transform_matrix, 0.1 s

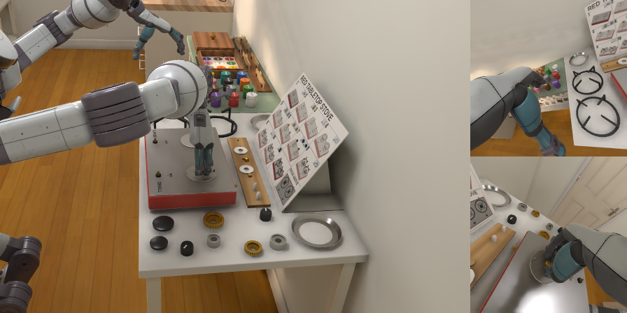R 743 -82 90, 0 0 -100, -8 -100 0, 18, tips 21 39 153, 34 77 155, 9 77 154. L 643 415 244, 1 0 -100, -94 -34 -1, 119, tips 22 29 142, 30 -145 144, 6 -145 145. Base. Camera 576 -1195 843, 19 82 -53, 98 -18 8
right matrix: 0.997 -0.082 -0.001 0.743 -0.082 -0.997 0.004 -0.082 -0.001 -0.004 -1.000 0.090; gripper: 0.018; thumb: 0.021 0.039 0.153; index: 0.034 0.077 0.155; middle: 0.009 0.077 0.154
left matrix: 0.338 -0.941 0.008 0.643 -0.941 -0.338 0.002 0.415 0.001 -0.008 -1.000 0.244; gripper: 0.119; thumb: 0.022 0.029 0.142; index: 0.030 -0.145 0.144; middle: 0.006 -0.145 0.145
base: 0.000 0.000 0.000

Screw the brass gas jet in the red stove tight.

right matrix: 0.896 0.444 0.006 0.742 0.444 -0.896 0.001 -0.082 0.006 0.002 -1.000 0.090
left matrix: 0.338 -0.941 0.008 0.643 -0.941 -0.338 0.003 0.415 0.000 -0.009 -1.000 0.244; thumb: 0.022 0.030 0.142; middle: 0.006 -0.146 0.145
